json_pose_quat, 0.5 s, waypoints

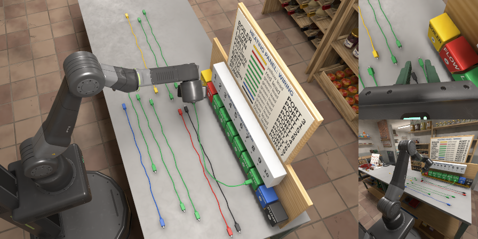R 698 95 122, 25 55 -79, 91 -40 0, 30. Base. Camera 377 -622 1178, 18 49 -85, 94 -35 0
{"arm": {"position": [0.698, 0.095, 0.122], "rotation": [0.174, -0.793, -0.517, -0.270], "gripper": 0.030}, "base": [0.000, 0.000, 0.000]}

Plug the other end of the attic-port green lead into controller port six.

{"arm": {"position": [0.714, 0.117, 0.070], "rotation": [0.190, -0.764, -0.559, -0.260]}}
